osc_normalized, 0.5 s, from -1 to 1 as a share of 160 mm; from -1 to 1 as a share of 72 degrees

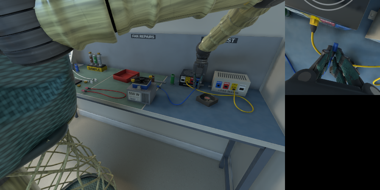R 830 -330 914, 0 0 -100, 24 -97 0, 13. Base. Camera -29 -564 1318, 67 54 -50, 62 -78 -2

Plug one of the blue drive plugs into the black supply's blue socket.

[0.212, 0.054, -0.036, 0.000, 0.000, 0.000, 0.88, 0.000, 0.000, 0.000]
